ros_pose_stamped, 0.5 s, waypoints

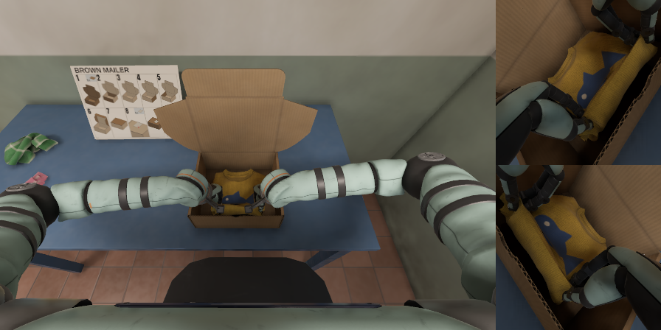R 340 -37 84, -28 0 -96, 93 25 -27, 1, tips 13 29 106, 18 43 105, 3 42 106. L 339 102 84, -28 0 -96, -93 26 27, 0, tips 17 -36 104, 17 -50 105, 3 -39 104. Base. Head 0 54. Camera 74 1 705, 57 0 -82, 0 -100 0
right_pose: {position: {x: 0.3396, y: -0.0374, z: 0.0843}, orientation: {x: -0.605, y: -0.784, z: 0.086, w: 0.112}}
right_gripper: {position: 0.0006}
right_thumb: {thumb_x: 0.0131, thumb_y: 0.0292, thumb_z: 0.1056}
right_index: {index_x: 0.0177, index_y: 0.0427, index_z: 0.1054}
right_middle: {middle_x: 0.0033, middle_y: 0.0419, middle_z: 0.1065}
left_pose: {position: {x: 0.3395, y: 0.1020, z: 0.0842}, orientation: {x: 0.601, y: -0.787, z: -0.086, w: 0.112}}
left_gripper: {position: 0.0000}
left_thumb: {thumb_x: 0.0171, thumb_y: -0.0359, thumb_z: 0.1038}
left_index: {index_x: 0.0167, index_y: -0.0498, index_z: 0.1048}
left_middle: {middle_x: 0.0030, middle_y: -0.0392, middle_z: 0.1041}
base: {forward: 0.0000, left: 0.0000, turn_left: 0.000}
head: {pan: 0.002, tilt: 0.948}

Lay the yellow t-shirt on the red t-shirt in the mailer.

right_pose: {position: {x: 0.3266, y: -0.0375, z: 0.0708}, orientation: {x: -0.602, y: -0.781, z: 0.100, w: 0.130}}
right_gripper: {position: 0.0000}
right_thumb: {thumb_x: 0.0182, thumb_y: 0.0711, thumb_z: 0.0808}
right_index: {index_x: 0.0150, index_y: 0.0179, index_z: 0.0904}
right_middle: {middle_x: 0.0044, middle_y: 0.0263, middle_z: 0.0968}
left_pose: {position: {x: 0.3268, y: 0.1025, z: 0.0714}, orientation: {x: 0.598, y: -0.784, z: -0.099, w: 0.130}}
left_thumb: {thumb_x: 0.0184, thumb_y: -0.0687, thumb_z: 0.0827}
left_index: {index_x: 0.0166, index_y: -0.0269, index_z: 0.0932}
left_middle: {middle_x: 0.0046, middle_y: -0.0295, middle_z: 0.0979}
base: {forward: 0.0000, left: 0.0001, turn_left: 0.000}
